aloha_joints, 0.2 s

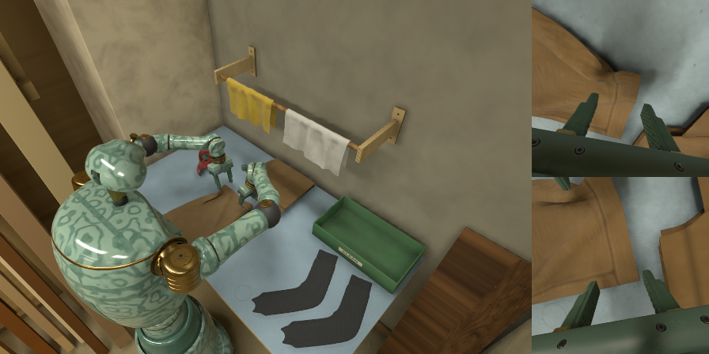R joints 89 12 -101 65 -98 76 -55, 541 -6 76, -7 30 -95, 99 -11 -11, 61. L joints 84 28 -91 68 -106 89 -84, 550 144 73, -12 -27 -96, 99 -10 -9, 60. Torso joints 351. Base. Camera -117 -703 1158, 53 47 -70, 64 -77 -2
[1.470, 0.491, -1.597, 1.190, -1.858, 1.553, -1.464, 0.54, 1.558, 0.203, -1.768, 1.132, -1.702, 1.329, -0.967, 0.55, 0.351, 0.000, 0.000, 0.000]

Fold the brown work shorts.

[1.456, 0.484, -1.598, 1.178, -1.859, 1.540, -1.466, 0.57, 1.545, 0.202, -1.772, 1.132, -1.711, 1.309, -0.959, 0.58, 0.351, 0.000, 0.000, 0.000]
